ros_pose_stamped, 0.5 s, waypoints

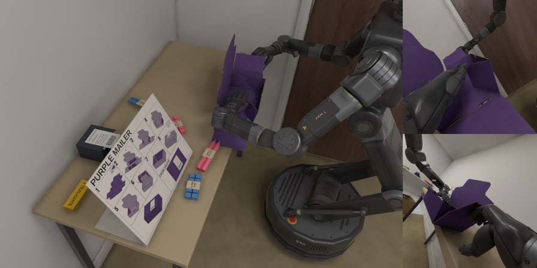R 496 -167 842, 26 72 -64, 21 61 77, 63, tips 15 8 124, 21 85 125, 4 85 125, -13 86 121, -27 88 109. L 452 139 788, -4 -47 -88, -11 88 -46, 27, tips 48 -106 73, 27 -143 97, 4 -153 102, -17 -145 97, -40 -123 85. Base. Camera 92 1179 1769, 33 -62 -71, -88 -48 1
right_pose: {position: {x: 0.4958, y: -0.1672, z: 0.8423}, orientation: {x: 0.152, y: 0.893, z: 0.416, w: 0.074}}
right_gripper: {position: 0.0627}
right_thumb: {thumb_x: 0.0151, thumb_y: 0.0077, thumb_z: 0.1243}
right_index: {index_x: 0.0211, index_y: 0.0853, index_z: 0.1251}
right_middle: {middle_x: 0.0040, middle_y: 0.0855, middle_z: 0.1252}
right_ring: {ring_x: -0.0130, ring_y: 0.0862, ring_z: 0.1210}
right_little: {little_x: -0.0274, little_y: 0.0883, little_z: 0.1092}
left_pose: {position: {x: 0.4519, y: 0.1387, z: 0.7881}, orientation: {x: 0.048, y: -0.969, z: 0.241, w: 0.035}}
left_gripper: {position: 0.0273}
left_thumb: {thumb_x: 0.0478, thumb_y: -0.1061, thumb_z: 0.0733}
left_index: {index_x: 0.0271, index_y: -0.1434, index_z: 0.0970}
left_middle: {middle_x: 0.0039, middle_y: -0.1534, middle_z: 0.1018}
left_ring: {ring_x: -0.0175, ring_y: -0.1452, ring_z: 0.0973}
left_little: {little_x: -0.0398, little_y: -0.1228, little_z: 0.0853}
base: {forward: 0.0000, left: 0.0000, turn_left: 0.000}

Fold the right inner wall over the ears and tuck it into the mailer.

right_pose: {position: {x: 0.4963, y: -0.1668, z: 0.8422}, orientation: {x: 0.152, y: 0.893, z: 0.416, w: 0.074}}
right_thumb: {thumb_x: 0.0145, thumb_y: 0.0081, thumb_z: 0.1243}
right_index: {index_x: 0.0206, index_y: 0.0861, index_z: 0.1258}
right_middle: {middle_x: 0.0040, middle_y: 0.0856, middle_z: 0.1252}
right_ring: {ring_x: -0.0124, ring_y: 0.0864, ring_z: 0.1218}
right_little: {little_x: -0.0279, little_y: 0.0877, little_z: 0.1092}
left_pose: {position: {x: 0.4505, y: 0.1585, z: 0.7780}, orientation: {x: 0.049, y: -0.970, z: 0.237, w: 0.021}}
left_gripper: {position: 0.0289}
left_thumb: {thumb_x: 0.0503, thumb_y: -0.1043, thumb_z: 0.0763}
left_index: {index_x: 0.0272, index_y: -0.1434, index_z: 0.0970}
left_middle: {middle_x: 0.0039, middle_y: -0.1535, middle_z: 0.1017}
left_ring: {ring_x: -0.0174, ring_y: -0.1452, ring_z: 0.0972}
left_little: {little_x: -0.0394, little_y: -0.1227, little_z: 0.0853}
